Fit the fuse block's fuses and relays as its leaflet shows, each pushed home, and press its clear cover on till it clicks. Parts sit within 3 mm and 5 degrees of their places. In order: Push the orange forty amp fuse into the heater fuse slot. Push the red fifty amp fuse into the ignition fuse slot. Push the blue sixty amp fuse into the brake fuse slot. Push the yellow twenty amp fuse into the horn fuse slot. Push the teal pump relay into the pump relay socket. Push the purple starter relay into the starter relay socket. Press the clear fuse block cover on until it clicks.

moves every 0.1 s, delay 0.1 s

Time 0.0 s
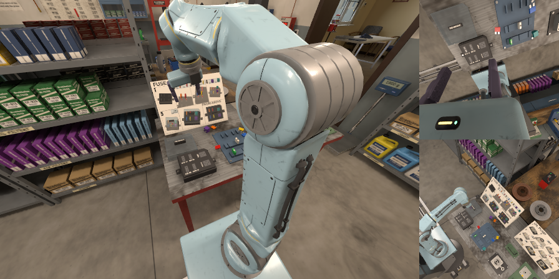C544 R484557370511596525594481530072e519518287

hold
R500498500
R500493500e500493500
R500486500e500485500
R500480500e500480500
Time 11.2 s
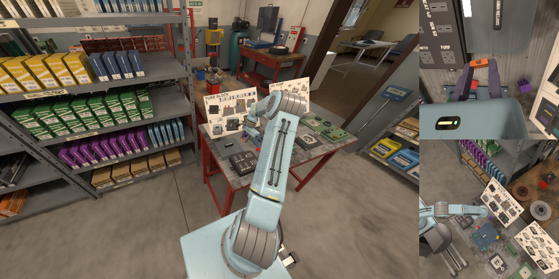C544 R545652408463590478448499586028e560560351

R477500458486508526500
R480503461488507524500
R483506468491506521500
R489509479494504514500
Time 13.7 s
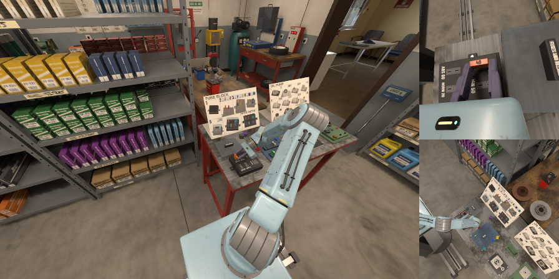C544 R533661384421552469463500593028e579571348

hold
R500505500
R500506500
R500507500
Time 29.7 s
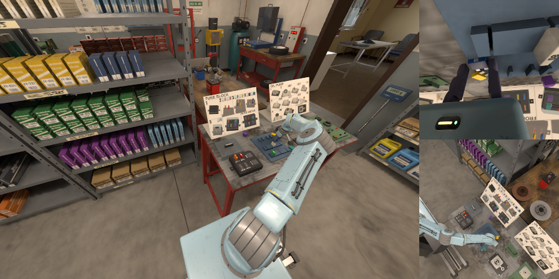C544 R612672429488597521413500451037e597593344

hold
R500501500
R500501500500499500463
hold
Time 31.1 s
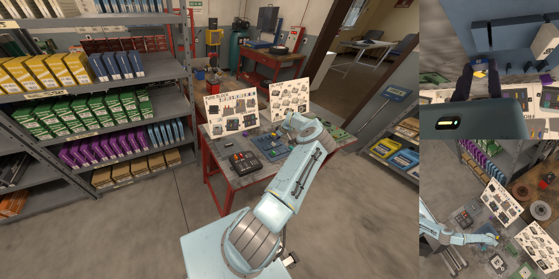C544 R611668428489597519414500449028e596592344

R474473474487486490500
R469479468484482487500
R466486466483481486500
R467489466484481484500e469465501
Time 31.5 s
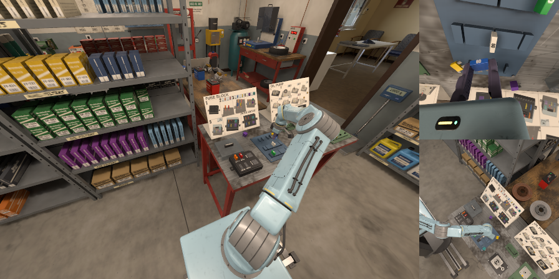C544 R601659418500600502425501434028e588575343

R466491465485480482500
R466493467486480482500
R466494467488480481500
R467494468490480480500
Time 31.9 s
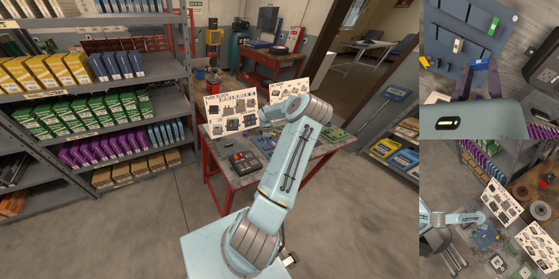C544 R586655403527595484448500414028e573560343

R466495468491479479500e456477502
R466496470493480478500e456483503
R466497470495480477500e453486503
R465497471497480478500e452491505
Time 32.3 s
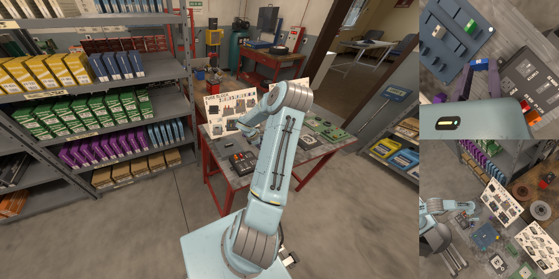C544 R571652387563577488480501402028e554550344

R465497472498480478500e452496507
R465499471500480478500
R464501471502480478500
R464502472503481478500
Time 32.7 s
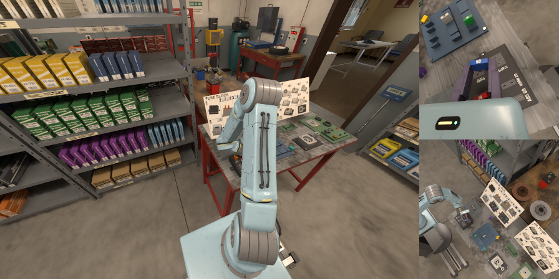C544 R558651376583555507507501400028e533547346

R466504475504483480500
R471507479504485484500e449530516
R482510486503491490500e466527514
R491511493502496495500e481522511
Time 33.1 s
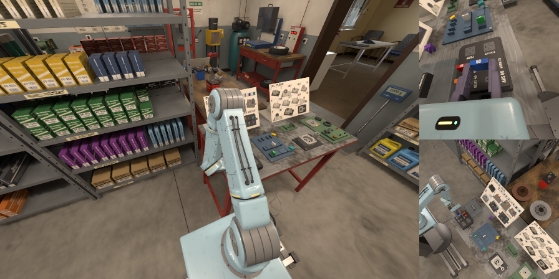C544 R543653364590527534536500407028e509557353

R497508498e492512506
R500503499500499499500e498504502
Re500501500
hold
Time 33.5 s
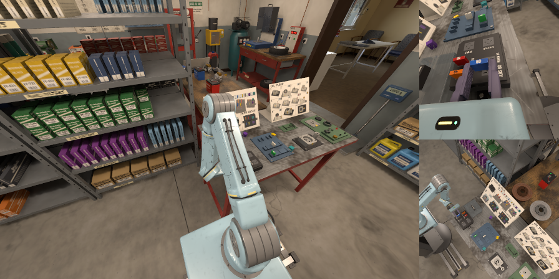C544 R542656363590523537538501407028e504563356

hold
R501502499499501501500
R503504498
R503506497498500501500
R503507498
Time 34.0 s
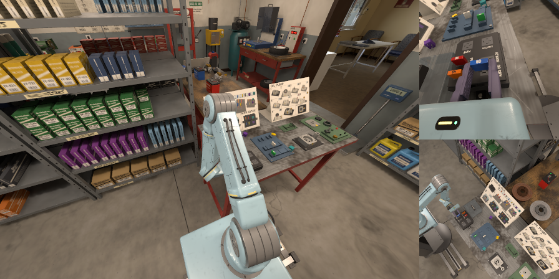C544 R542656363590524536537500407028e504563356

R502508499
R501509500
R500509500
R500508500
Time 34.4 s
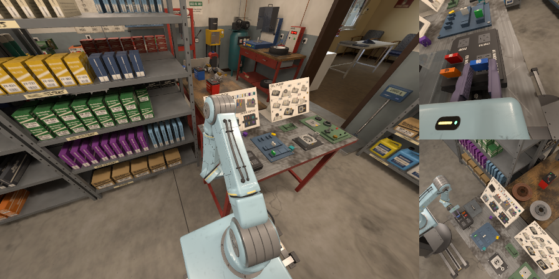C544 R543659362590525536537499407028e504566358

R500507500
hold
R500505500
R500504500
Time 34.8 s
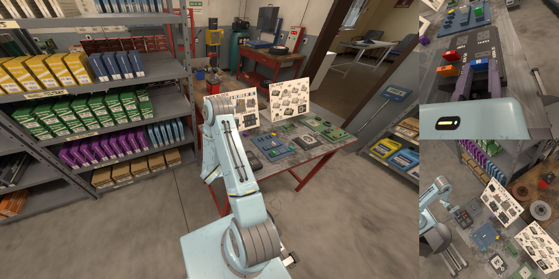C544 R543661362590524536538500407028e504569359

R500505500
hold
R500505500
hold
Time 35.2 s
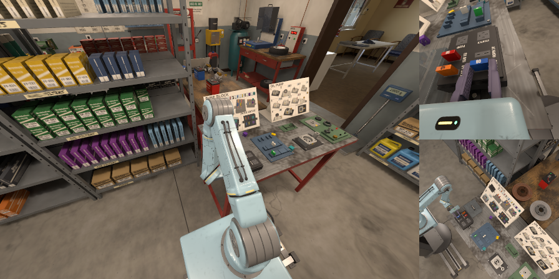C544 R543661362590523537538500407028e503569360

hold
R500499500499500501500
R500498500498500501512
R501498498
R501498497
R501499497
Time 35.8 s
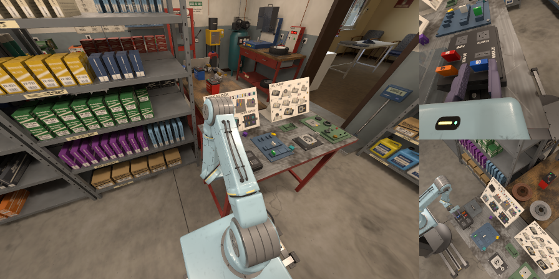C544 R543661362590525536538499407034e504568359

hold
R500500499
hold
hold
hold
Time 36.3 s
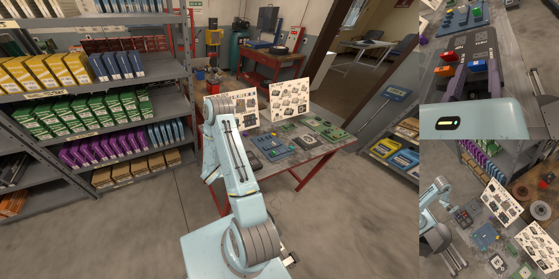C544 R543660361590525536538499407040e504568359

R501492500
R502483502500500501500
R507474507499500504500
R514468514497499507500
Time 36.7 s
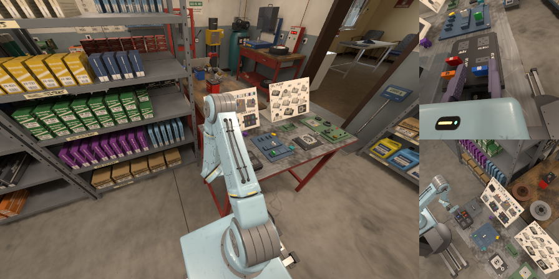C544 R544656361589526536538499407040e505564356

R525470524495497510500e545451467
R532478532494495513497e552458467
R536486536493494514497e550468469
R537490537493494514500e545477473
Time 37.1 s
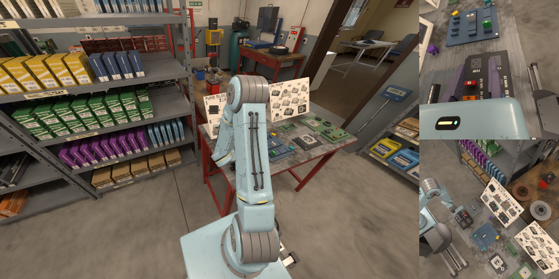C544 R555645373582544537542498409037e522544343

R538494538493493514500e541485478
R538497539494492513500e536492484
R537499539494492512500e533499491
R538500539493491511500
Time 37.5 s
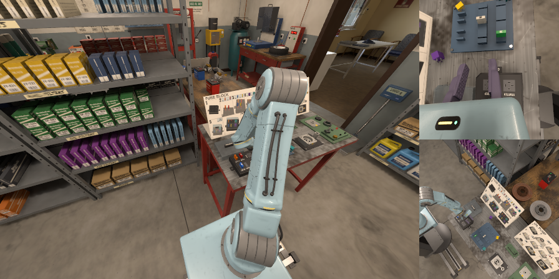C544 R571643389568562539551499414037e540537334

R538502538494490509500
R538504538494490508500
R536506537495490507500
R535506536495490506500e527519511
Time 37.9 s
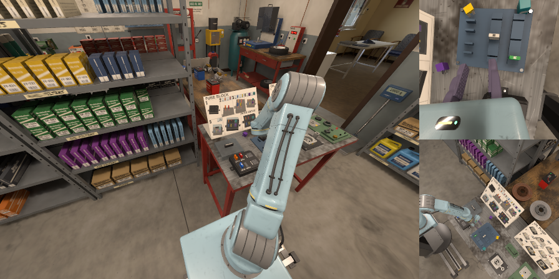C544 R587644406553574541563499422037e552540334

R532507533496491505500e528520511
R528508530497492504500e529522510
R526509528497492503500
R526510527498491503500
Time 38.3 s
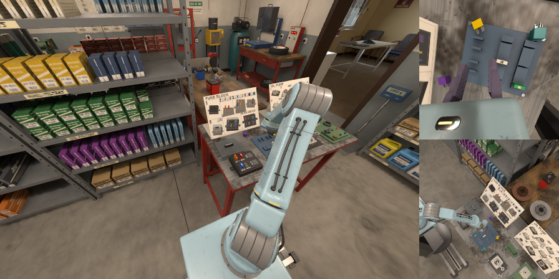C544 R600646420542580544573499431037e563548339

R527513528498491502500
R528517528498491501500
R524523526499492501500
R519526521500494501500
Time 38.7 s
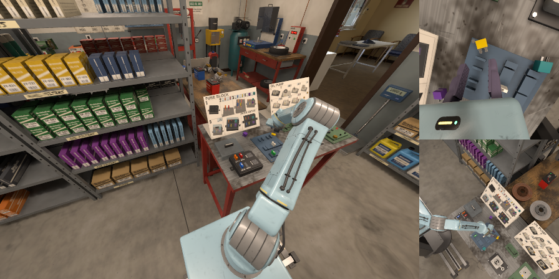C544 R611651431535582546580499441037e578562342

R511524514500496501500
R505519507500498500500
R501509502
hold
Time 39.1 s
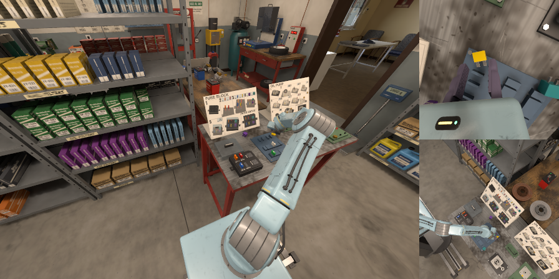C544 R616661437531582548584500446037e585574345

hold
hold
R498504502
R497508504
R498511505500499500500
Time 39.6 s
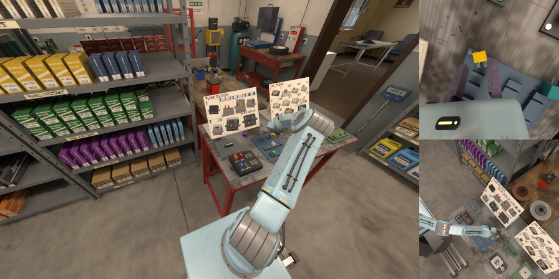C544 R616662438531582548584500446037e585575346

R500512504
R502514504
R502514505
R502513504
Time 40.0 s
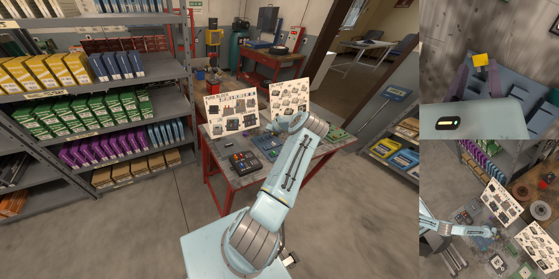C544 R616667440531582548584500446037e585579348

R502509503
R501507502
R500505502
R500502501
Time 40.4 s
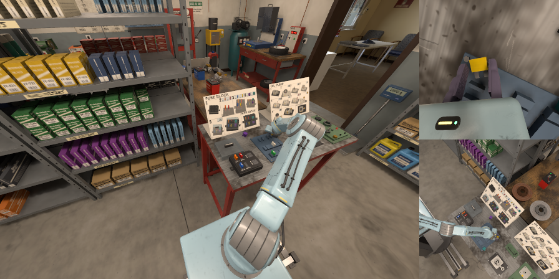C544 R617672441531582548584500446037e585584350

hold
hold
R500502500500500500463
hold
hold
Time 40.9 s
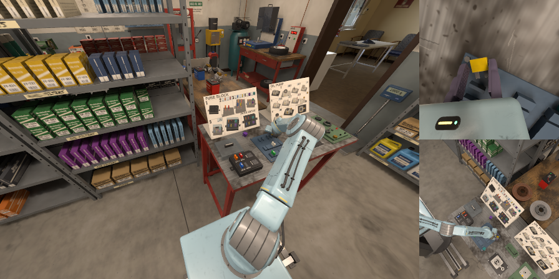C544 R616672441530582549585500447033e586584350

hold
hold
hold
R501493499
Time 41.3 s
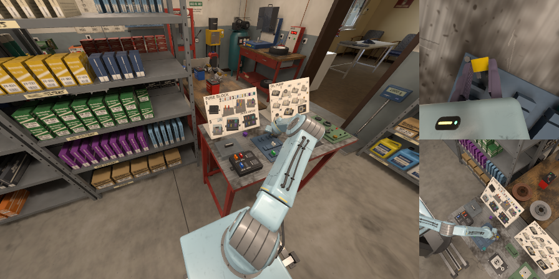C544 R616672441531582549585500447028e586584350

R499484498
R491473492500496500500e504477485
R482468483500491500500e505466477
R474471472500486500500e501458472
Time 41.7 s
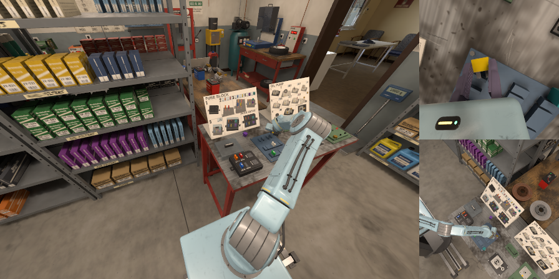C544 R614664439529582550587500450028e586579347

R464478465500483500500
R461486461499481501500
R460491460499480501500
R461495460499481500500
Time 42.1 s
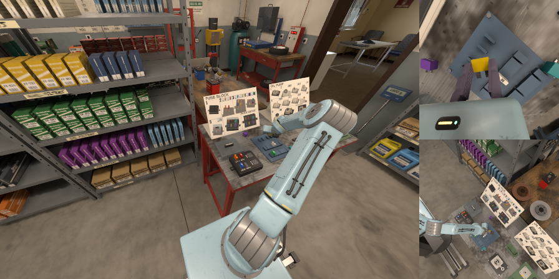C544 R599655423515582555597500474028e585560335

R459498460499480500500e468467491
R458500460499480500500e459470498
R458502458499481501500e466475496
R459503458499480501500e478482492
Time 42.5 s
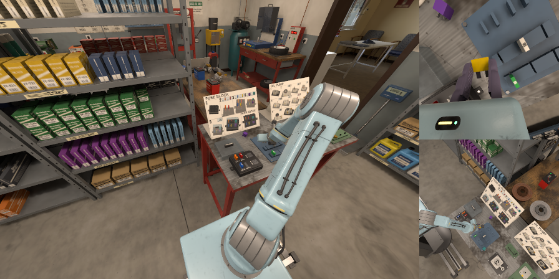C544 R582653406499582557600499503028e572546330

R459505457499479500500e485486491
R461510460500481500500e490491494
R467512467500485500500
R479514479500490501500
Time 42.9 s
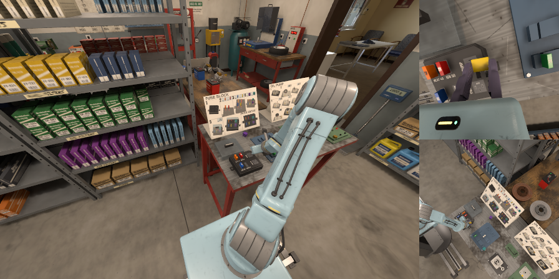C544 R566656388483582555595499531028e564540327

R490513490499495500500
R497509496499498500500
hold
hold
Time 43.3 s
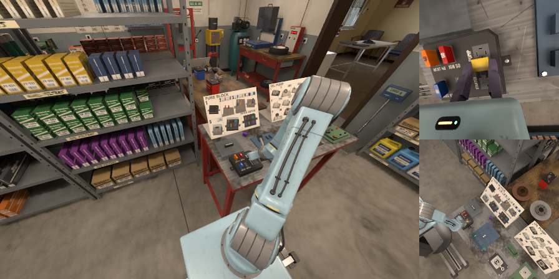C544 R561660384479582553593500537028e563541329

hold
R500503500
R501506500501499501500
R501506500
R501504500
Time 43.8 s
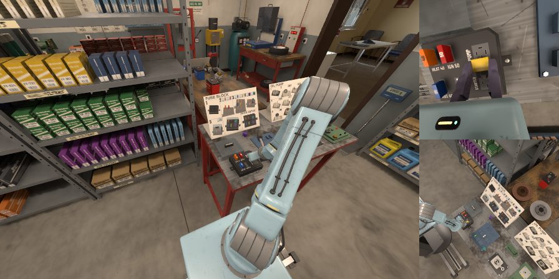C544 R562661384478582553593500538028e564542330

R500503500
R500503500
hold
hold
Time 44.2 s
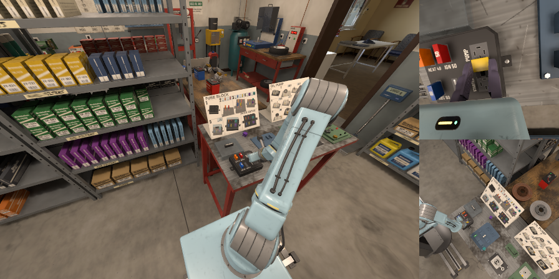C544 R562663384478582553593500538028e565543331

R500500500
R500499500500500500510
hold
R501499501
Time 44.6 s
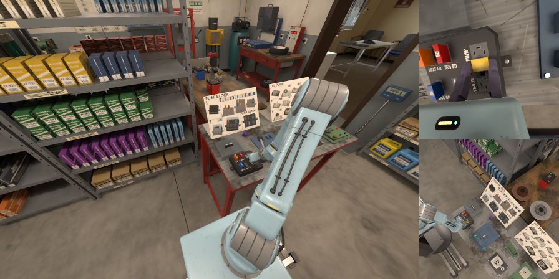C544 R562662384478582553593500538030e565543331

R502499501
hold
hold
hold
R501494499499502499500
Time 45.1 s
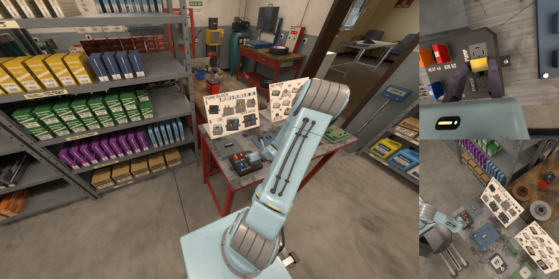C544 R562662384478582554593500538038e565543331

R502488498497506498500
R501487498493513498500
R500489499488521497500
R500492499486526497500
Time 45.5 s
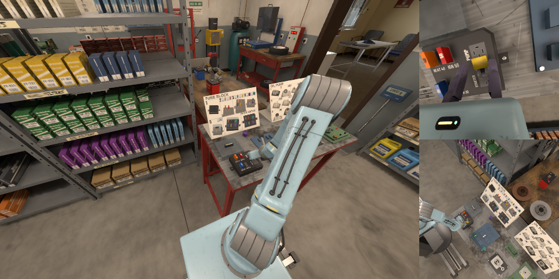C544 R563658384484585551596500529038e561539328

R499495499486528499500
R499497500486529501500
R499497500487529502500e505502500
R497497499488530503500
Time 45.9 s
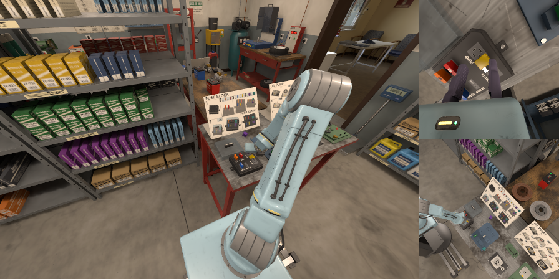C544 R562656383502593536600501493038e558536326

R494498500488532504500
R496499500490533505500
R496499501493534505500
R495499501495533504500
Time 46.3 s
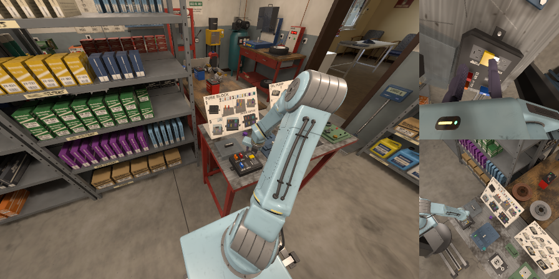C544 R561655383509598515586500448038e557538329

R495500502497533504500
R495501502499534503500
R495500502500534501500
R496500502500533498500
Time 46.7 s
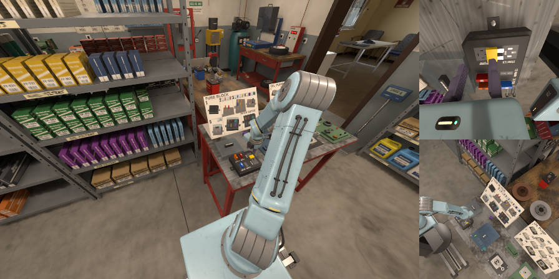C544 R559655384507600504549500413038e554539332

R497500503501533495500
R497500502500532493500
R497500502499531491500
R497501501498531488500
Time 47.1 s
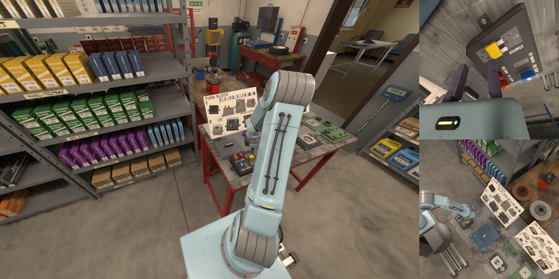C544 R557655385514599499494500400038e544539336

R497501501496530486500
R498501500493530484500
R499501499491528484500
R497501498488527484500
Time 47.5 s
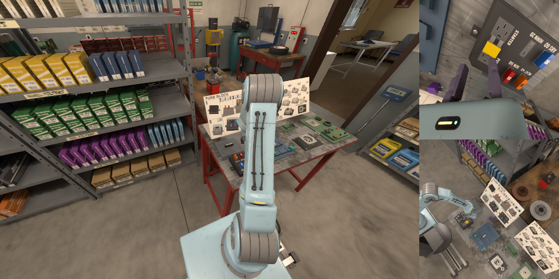C544 R556655385529594483450500413038e530544343

R497500498485526484500
R497501498484523486500
R497502497483522487500
R497502497483519489500
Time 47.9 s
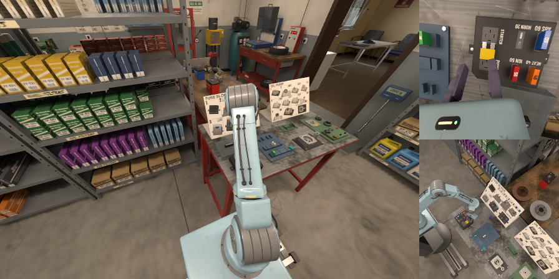C544 R555655384537582456423500436038e521556354

R498503498484516492500
R499504497488511495500
R500506497493506497500
R500504498497503499500
